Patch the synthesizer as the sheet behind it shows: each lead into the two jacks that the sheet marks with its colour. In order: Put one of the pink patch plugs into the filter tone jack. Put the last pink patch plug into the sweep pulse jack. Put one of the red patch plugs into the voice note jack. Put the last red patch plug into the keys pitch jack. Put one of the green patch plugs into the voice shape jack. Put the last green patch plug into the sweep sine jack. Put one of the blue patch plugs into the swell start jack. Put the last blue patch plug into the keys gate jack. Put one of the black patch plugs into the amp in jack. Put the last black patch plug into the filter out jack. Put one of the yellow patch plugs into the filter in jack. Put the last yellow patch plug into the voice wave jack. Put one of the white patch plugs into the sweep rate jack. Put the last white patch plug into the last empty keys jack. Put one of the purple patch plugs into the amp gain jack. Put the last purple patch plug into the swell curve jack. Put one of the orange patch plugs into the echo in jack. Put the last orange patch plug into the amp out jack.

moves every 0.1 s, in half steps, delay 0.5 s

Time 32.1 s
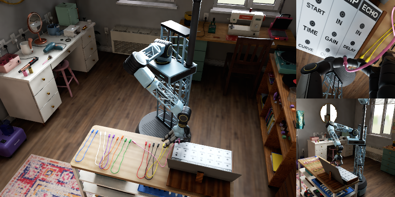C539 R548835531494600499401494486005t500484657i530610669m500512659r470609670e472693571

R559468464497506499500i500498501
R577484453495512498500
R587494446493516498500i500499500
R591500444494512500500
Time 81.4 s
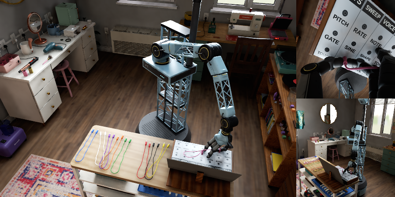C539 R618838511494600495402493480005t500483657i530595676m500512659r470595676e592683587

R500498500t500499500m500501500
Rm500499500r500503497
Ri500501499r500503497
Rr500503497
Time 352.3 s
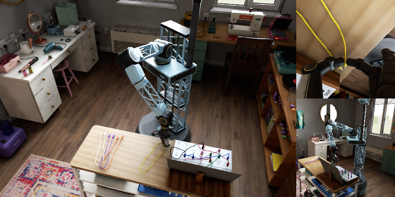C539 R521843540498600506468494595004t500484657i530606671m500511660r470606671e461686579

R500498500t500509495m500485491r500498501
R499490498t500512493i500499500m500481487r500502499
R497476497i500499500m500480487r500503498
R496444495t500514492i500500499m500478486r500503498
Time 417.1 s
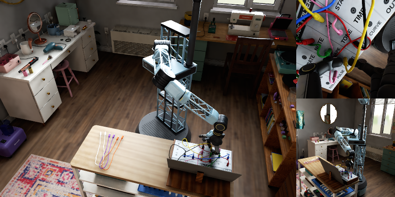C539 R604838516494600504475494597016t500479657i530623659m500518659r470623659e518712557

Rt500500501
hold
R498498501m500501500
R498492501
R499482503
R499468504t500501499e490488501
R498454507e486478503
R497428510
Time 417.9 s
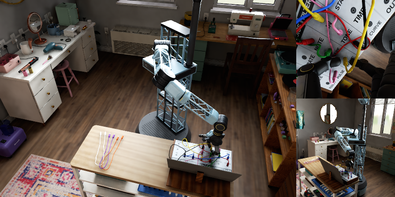C539 R604838516494600504475494597022t500475659i530625657m500521660r470625657e518712557

R497406510
R492394507503494501500
R479398507503488501500
R452424513502480499500
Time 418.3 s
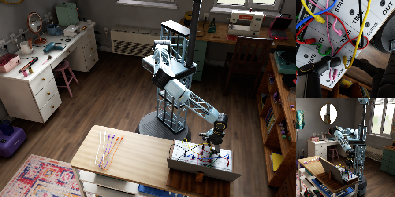C539 R604835517494600504475494597023t500475659i530625657m500522660r470625657e516710557

R418456521502474499500
R392482524503472501500
R380494528503472501500
R375500532504472501500
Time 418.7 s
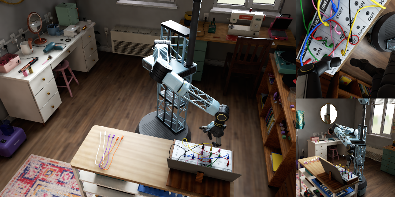C539 R603816518494600504473494596023t500476658i530625657m500522660r470625657e512699560

R374500532504472501500
R375500530503472501500e397486545
R377500529503472501500e399486551
R375500530503472501500e405486555
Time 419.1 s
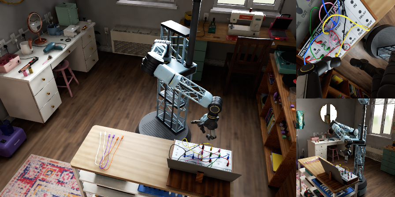C539 R587805522493600503457494590023t500476658i530625657m500522660r470625657e497689564

R375500530503472501500e410488558
R377500531503472501500e412486563
R377500529503472501500e416484568
R375500530503472503500e419486571
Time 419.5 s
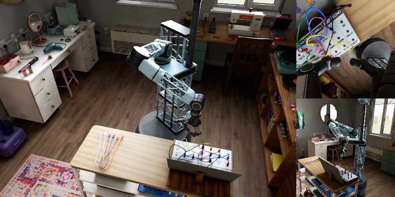C539 R561805529493600503439493579023t500476658i530625657m500522660r470625657e474684573

R375500530501472504500e423488574
R375500532501472502500
R375500532503472501500
R375500530503472503500
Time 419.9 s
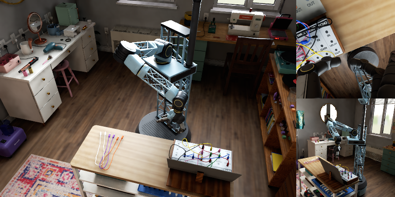C539 R531805536492600503422492562023t500476658i530625657m500522660r470625657e449680590

R377500529501472504500
R377500531501472502500e443496590
R375498532501472502500e446500592
R375498532503472501500e453498589
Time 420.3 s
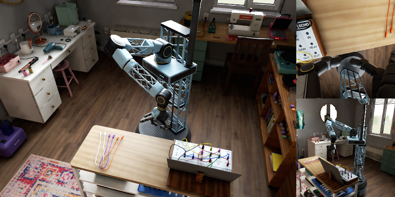C539 R504805543491600502410491543023t500476658i530625657m500522660r470625657e432677608

R377500529501472504500e461496586
R377500529501472504500
R377500529501472502500
R379504530501472502500
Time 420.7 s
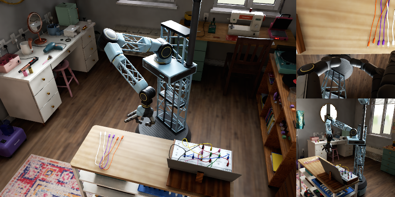C539 R481805548489599501404490526023t500476658i530625657m500522660r470625657e423676622

R384516531501472502500
R395542527501472504500e471536555
R408568522501472504500
R418588519499470503500
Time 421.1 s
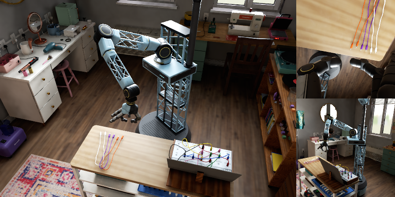C539 R454805555488599499401489504023t500476658i530625657m500522660r470625657e414676641

R424596519499472503500
R433594520499474503500
R442584516499476504500e482560515
R461556510499484503500e489542506
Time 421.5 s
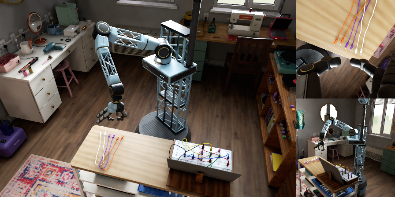C539 R427811562488599497403488481023t500476658i530625657m500522660r470625657e406683658

R479530506499492503500e495522504
R492510501
R498504501
hold
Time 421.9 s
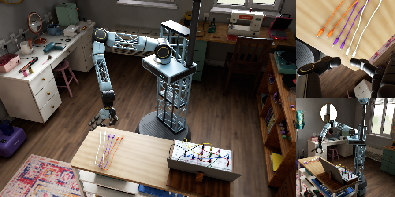C539 R413829565488599495408487463023t500476658i530625657m500522660r470625657e402693661

hold
hold
R500506500
R500516500
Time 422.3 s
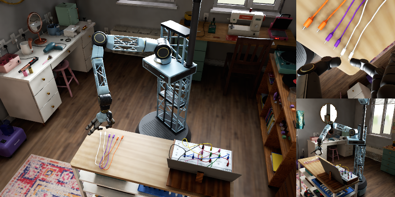C539 R407837567487599494412486456023t500476658i530625657m500522660r470625657e400699663

R502534499
R502546499500498500500
R501548497
R502542499
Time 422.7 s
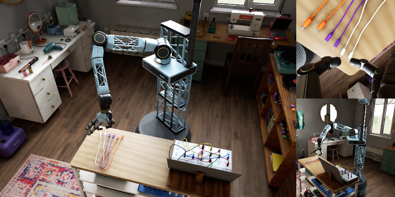C539 R407837567487599494411486456023t500476658i530625657m500522660r470625657e400700662

R502532499
R502524499
R500514500
R500508500e498512501
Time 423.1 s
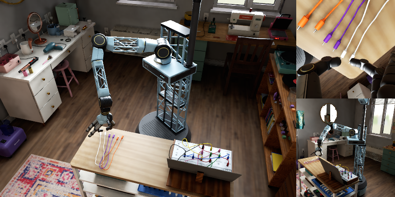C539 R407843567487599494412486455023t500476658i530625657m500522660r470625657e400704661

hold
hold
hold
Rt500503500m500497500
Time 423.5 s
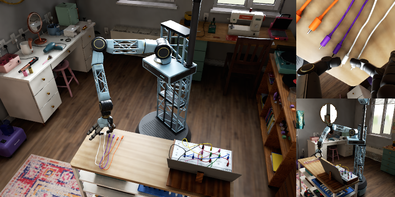C539 R407851566487599494412486455023t500476658i530625657m500522660r470625657e400709658

Rt500505500m500495500
Rm500495500
Rt500504500m500495500
Rt500503500m500495500
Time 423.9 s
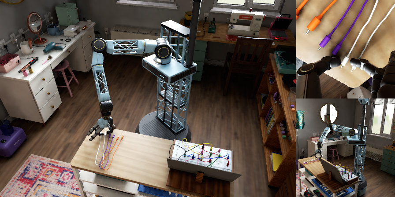C539 R407852566487599494412486455022t500476658i530625657m500522660r470625657e399710659

Rt500503500m500495500
Rt500504500m500495500
Rt500501500m500499500
Rt500502498i500498501m500496497r500498501
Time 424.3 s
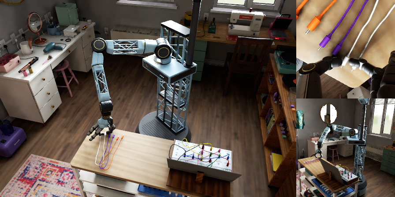C539 R407852566487599494412486455015t500480658i530625657m500518660r470625657e399710659

Rt500504496i500495505m500491494r500495505
Rt500507495i500493506m500487492r500493506
Rt500506496i500492506m500489494r500492506
R500494500t500508496i500492506m500488494r500492506
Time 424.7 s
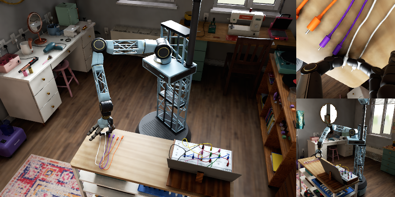C539 R407852566487599494412486455007t500482658i530625657m500513660r470625657e399710659

R500486500i500492506r500492506
R501472502i500492505r500492505
R501452502i500492505r500492505
R500448500i500492505r500492505
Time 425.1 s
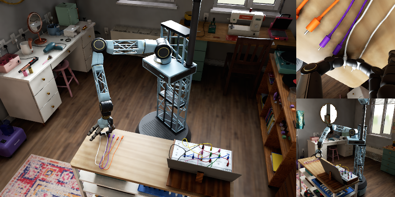C539 R407852566487599494412486455005t500483657i530620661m500511659r470620661e399710659

R499462498i500492505r500492505
R500482500i500492504r500492504
R500492500e499500504
hold
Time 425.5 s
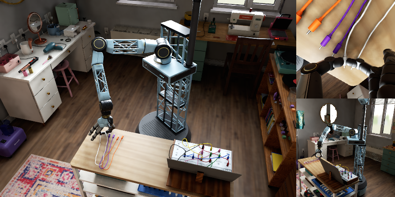C539 R407849566487599494412486455004t500483657i530610668m500511659r470610668e399708659

Ri500496501r500496501
hold
R500496500t500512493i500501500m500481489r500501500
R499486498t500516490i500502500m500475483r500502500
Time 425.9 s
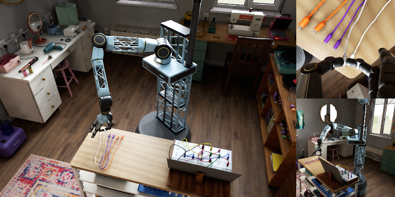C539 R407841566487599494412486455004t500483657i530600674m500511660r470600674e400701661

R497460497t500517490i500501500r500501500
R492426494t500518489i500498501m500474482r500498501
R487398494e512440521
R487382492e515434529
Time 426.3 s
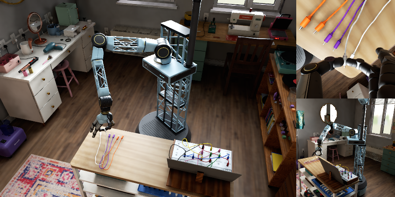C539 R407840566487599494412486455004t500483658i530594676m500511660r470594676e400702661

R488376490e518430527
R488372490e521430524
R488374490501500497500
R486374490503500497500
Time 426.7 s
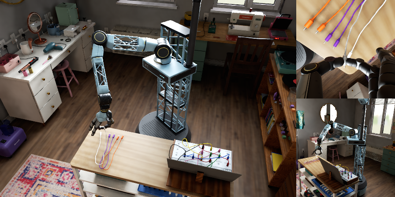C539 R406832566487599493412486455004t500484658i530596676m500511660r470596676e401696663

R486374490502500495500
R485374488502500495500
R486374490502500495500
R486374490503500497500
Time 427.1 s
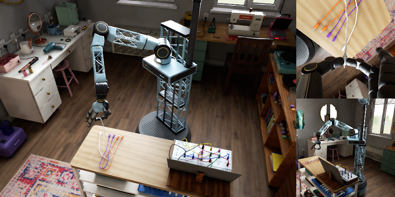C539 R403802563487599493412486455004t500484658i530595676m500511660r470595676e406677670

R488374490503500497500
R490374491504500494500
R492376494
R492374496502500495500
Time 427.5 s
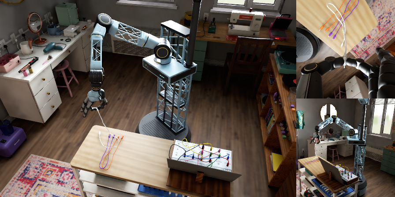C539 R400775561490599495411489455004t500484658i530595676m500511660r470595676e411666674

R494374496502500495500
R494374494503500497500
R492374494503500497500
R494374496505500496500
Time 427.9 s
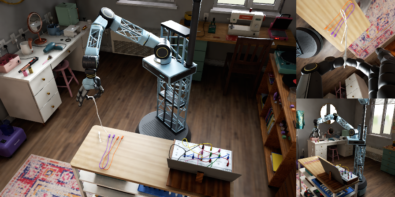C539 R398748559494600497411493454004t500484658i530595676m500511660r470595676e417656675

R494380496505500496500
R494390496503500497500
R495412498501502497500
R496446499501502497500
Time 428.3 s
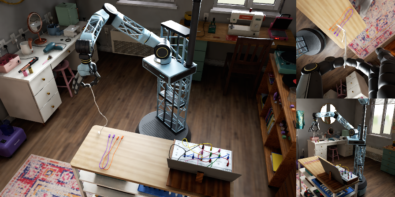C539 R397724559496600497411495454004t500484658i530595676m500511660r470595676e421651674

R497478499
hold
hold
R500500500
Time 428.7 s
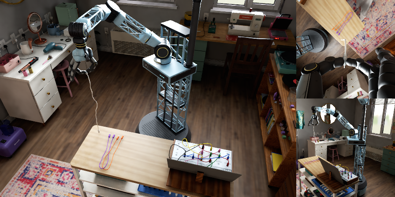C539 R396696558499600499411499454004t500484658i530595676m500511660r470595676e427644668

hold
hold
hold
R498502501
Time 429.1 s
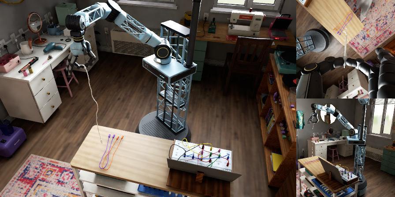C539 R395691558500600500411500455004t500484658i530595676m500511660r470595676e427644667

hold
R500500500
hold
hold
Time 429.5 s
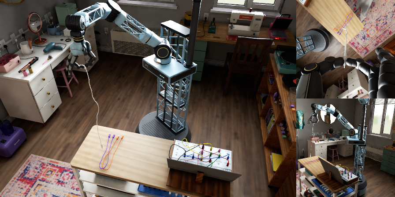C539 R395691558500600500411500455004t500484658i530595676m500511660r470595676e427644666

hold
hold
hold
hold
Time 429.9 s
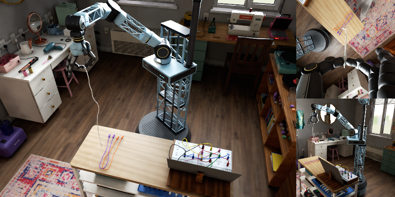C539 R395691558500600500411500455004t500484658i530595676m500511660r470595676e427644666

hold
hold
hold
hold
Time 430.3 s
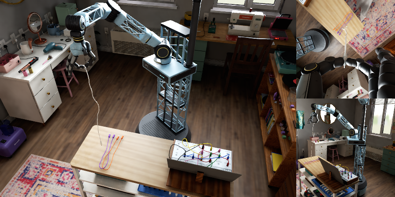C539 R395691558500600500411500455004t500484658i530595676m500511660r470595676e427644666

hold
hold
hold
hold
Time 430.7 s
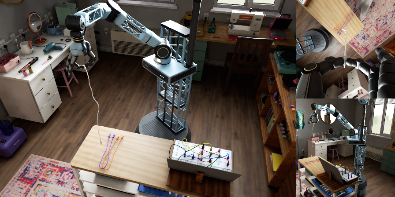C539 R395691558500600500411500455004t500484658i530595676m500511660r470595676e427644666

hold
hold
hold
hold
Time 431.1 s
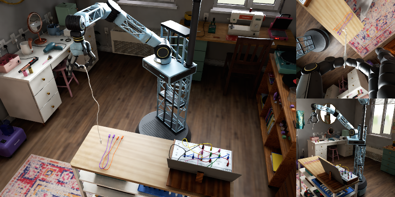C539 R395691558500600500411500455004t500484658i530595676m500511660r470595676e427644666

hold
hold
hold
hold
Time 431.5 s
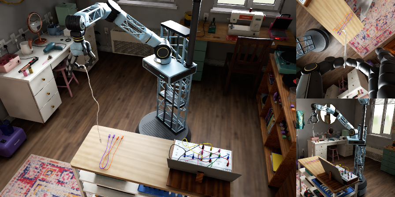C539 R395691558500600500411500455004t500484658i530595676m500511660r470595676e427644666

hold
hold
hold
hold
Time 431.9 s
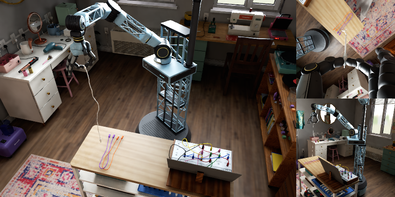C539 R395691558500600500411500455004t500484658i530595676m500511660r470595676e427644666

hold
hold
hold
hold
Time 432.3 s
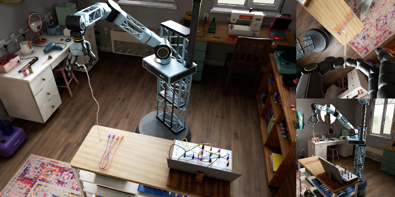C539 R395691558500600500411500455004t500484658i530595676m500511660r470595676e427644666

hold
hold
hold
hold
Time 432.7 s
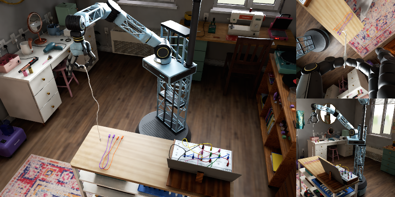C539 R395691558500600500411500455004t500484658i530595676m500511660r470595676e427644666

hold
hold
hold
hold
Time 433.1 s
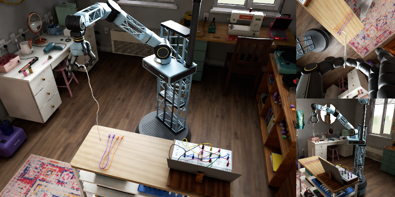C539 R395691558500600500411500455004t500484658i530595676m500511660r470595676e427644666

hold
hold
hold
hold
